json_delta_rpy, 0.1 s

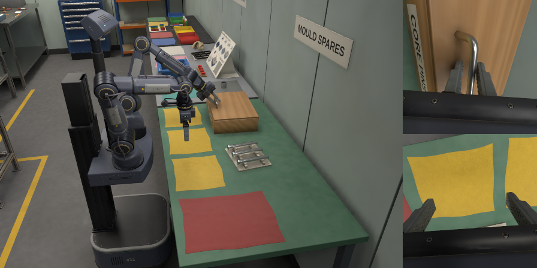R 357 -266 196, 0 0 -100, 0 100 0, 110. L 566 202 117, 68 0 -73, 73 0 68, 20. Base. Camera 314 -1564 948, 8 86 -51, 99 -10 -2

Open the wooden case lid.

{"left": {"position": {"x": -0.2, "y": 0.4, "z": 0.1}, "rotation": {"roll": 0.0, "pitch": 0.2, "yaw": 0.0}, "grip": 0.14}}
